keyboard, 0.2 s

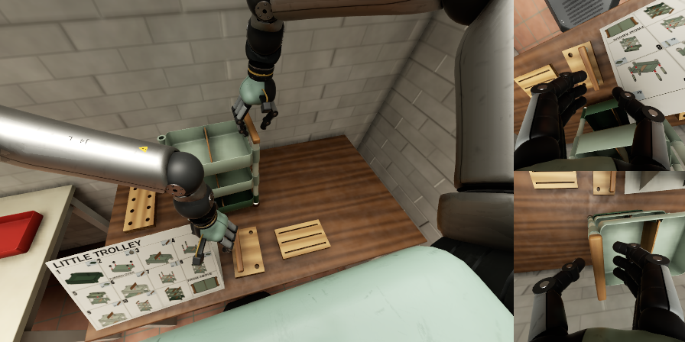R -9 376 461, -12 99 -2, -96 -12 -27, 42, tips 0 -31 145, 23 28 146, 0 29 147, -23 29 147. L -114 579 199, 4 100 0, -98 4 19, 38, tips 0 29 145, 23 -27 146, 0 -27 146, -23 -27 147. Base. Camera 830, 0 79 61, 100 0 0

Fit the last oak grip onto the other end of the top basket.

R> r31 z5 L> d23 f38 s8 q9 l1
